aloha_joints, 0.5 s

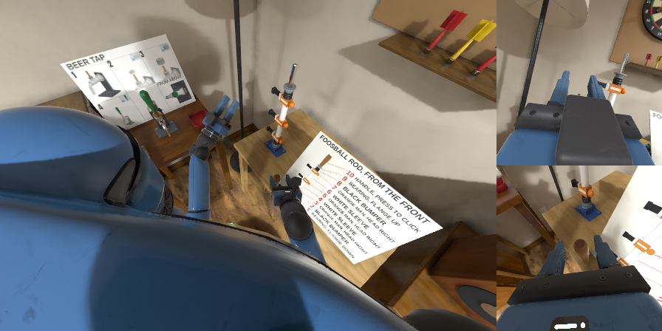R joints -46 -22 137 -18 -59 -161, 388 25 128, 76 42 -50, 48 -88 0, 55. L joints 26 -10 121 109 -37 -84, 525 294 308, 86 -21 47, -29 -95 12, 37. Torso joints 523. Base. Camera 90 27 731, 44 20 -87, 41 -91 0
[0.456, -0.176, 2.117, 1.902, -0.638, -1.470, 0.40, -0.809, -0.377, 2.398, -0.308, -1.022, -2.817, 0.58, 0.523, 0.000, 0.000, 0.000]

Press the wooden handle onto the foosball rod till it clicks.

[0.456, -0.176, 2.116, 1.903, -0.638, -1.471, 0.40, -0.776, -0.342, 2.235, -0.302, -0.891, -2.806, 0.16, 0.523, 0.000, 0.000, 0.000]
